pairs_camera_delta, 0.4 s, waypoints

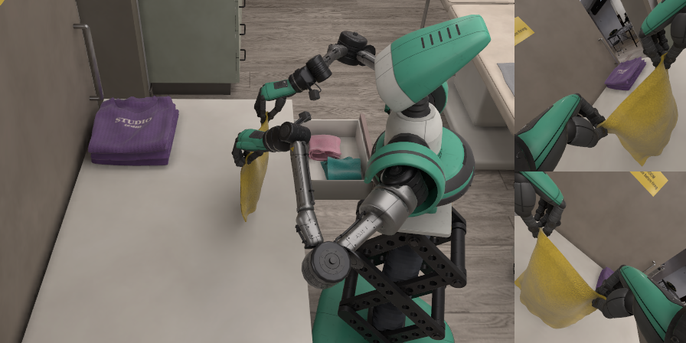R 22 -159 1727, -28 72 63, -96 -17 -23, 0, tips 16 40 125, 22 52 126, 4 49 125, -13 47 122, -28 49 109. L -28 -36 1587, -22 62 75, 81 54 -21, 0, tips 14 -40 124, 22 -51 126, 6 -50 125, -12 -47 121, -27 -49 109. Base. Camera 2139, 1 -74 -67

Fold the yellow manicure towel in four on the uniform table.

R: position x=+16 y=+28 z=+18 thumb thumb_x=+5 thumb_y=+42 thumb_z=-25 index index_x=-4 index_y=-27 index_z=-13 middle middle_x=+1 middle_y=-11 middle_z=-7 ring ring_x=+0 ring_y=+0 ring_z=+0 little little_x=+0 little_y=+0 little_z=+0 | L: position x=+16 y=+22 z=+15 rotation rx=+0.0 ry=+0.0 rz=+0.1 thumb thumb_x=+6 thumb_y=-42 thumb_z=-25 index index_x=-4 index_y=+26 index_z=-13 middle middle_x=-1 middle_y=+13 middle_z=-7 ring ring_x=+0 ring_y=+0 ring_z=+0 little little_x=+0 little_y=-1 little_z=+0 | base forward=+0 left=+0 turn_left=+0.0
